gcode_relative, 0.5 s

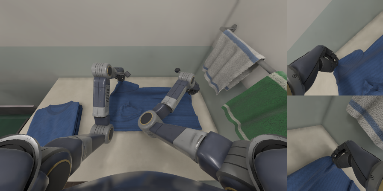R 551 -326 892, 8 -2 -100, 41 -91 5, 0, tips 16 45 122, 22 57 126, 4 55 124, -13 50 122, -27 53 109. L 572 148 980, 10 -1 -99, -98 15 -10, 0, tips 17 -48 121, 22 -59 126, 4 -53 124, -12 -50 122, -28 -52 109. Base. Head 0 54. Camera 107 0 1455, 58 0 -81, 0 -100 0

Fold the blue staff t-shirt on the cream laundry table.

T1 G91 G1 X-22.5 Y-0.5 Z0.2 A0.5 B-2.0 C-0.5 S0.0
T2 G91 G1 X-55.0 Y-0.2 Z5.4 A-0.4 B-3.2 C0.6 S0.0
